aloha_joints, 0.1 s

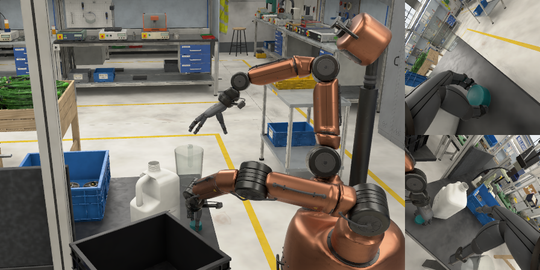R joints 12 -10 -6 111 -8 38 -21, 398 -351 345, 0 0 -100, 100 0 0, 81, tips 13 -11 103, 20 104 97, 3 120 93, -14 118 86. L joints -17 80 26 67 -23 29 -48, 469 -250 17, 0 1 -100, -3 100 1, 39, tips 13 -13 104, 20 -65 105, 4 -65 105, -8 -36 47. Torso joints 174. Camera 614 1250 897, -11 -94 -33, -99 11 0
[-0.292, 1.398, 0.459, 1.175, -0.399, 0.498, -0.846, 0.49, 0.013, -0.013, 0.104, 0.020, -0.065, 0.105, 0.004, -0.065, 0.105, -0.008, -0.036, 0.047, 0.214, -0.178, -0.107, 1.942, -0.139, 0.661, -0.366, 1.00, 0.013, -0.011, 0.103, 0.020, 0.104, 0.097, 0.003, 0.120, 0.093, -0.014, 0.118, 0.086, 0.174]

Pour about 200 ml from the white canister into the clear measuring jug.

[-0.294, 1.391, 0.459, 1.183, -0.398, 0.497, -0.842, 0.31, 0.015, -0.045, 0.095, 0.018, -0.047, 0.101, 0.004, -0.048, 0.100, -0.008, -0.036, 0.047, 0.214, -0.178, -0.107, 1.942, -0.139, 0.661, -0.366, 1.00, 0.013, -0.010, 0.103, 0.020, 0.109, 0.093, 0.003, 0.123, 0.092, -0.014, 0.118, 0.086, 0.174]
